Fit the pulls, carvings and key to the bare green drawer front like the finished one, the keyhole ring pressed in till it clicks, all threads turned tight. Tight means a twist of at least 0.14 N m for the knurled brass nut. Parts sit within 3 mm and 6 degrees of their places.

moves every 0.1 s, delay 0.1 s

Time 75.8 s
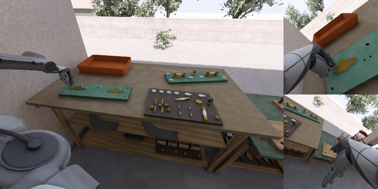C539 R652554270500600500549500587103t509490633i525612635m507613635r489613631e610485166 L377602410504600503488504401004t517461634i526441636m506440635r489454560e370518303 E529539

L501504499t496489496
L501504499t496490497
L500504499t496490497
L500504499t496489497
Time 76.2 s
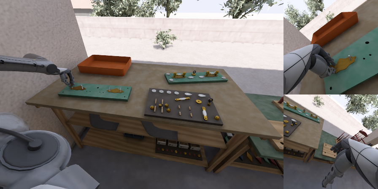C539 R652554270500600500549500587103t509490633i525612635m507613635r489613631e610485166 L377605410504600503488504401004t517461634i526441636m506440635r489454560e370519304 E529539

L500503499t496489496m500504498
L500503499t496489496
L500504499t496489496
L500505499t496489497
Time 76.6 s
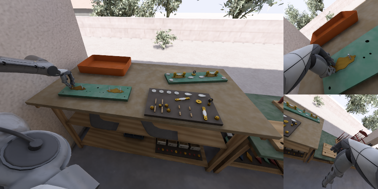C539 R652554270500600500549500587103t509490633i525612635m507613635r489613631e610485166 L377607410504600503488504401004t517461634i526441636m506440635r489454560e370519304 E529539

Lt496490497
L501500498t496489497
Lt496489496
Lt496489496
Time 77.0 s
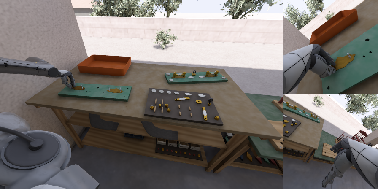C539 R652554270500600500549500587103t509490633i525612635m507613635r489613631e610485166 L377608410504600503488504401004t517461634i526441636m507440635r489454560e370520305 E529539

Lt496490497i498505498
Lt498496499i499502499m500502499
Lt500501500i501500500m500499500
Li501500500
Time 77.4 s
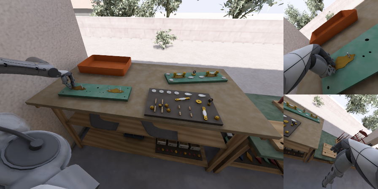C539 R652554270500600500549500587103t509490633i525612635m507613635r489613631e610485166 L377608410504600503488504401006t517461634i526440636m507439635r489454560e370520305 E529539

Li500499500m500499500
L500499499t500501500m500499500
Lt500502500i499498500m500498500
Lt499506500i500493500m500494500r500501502
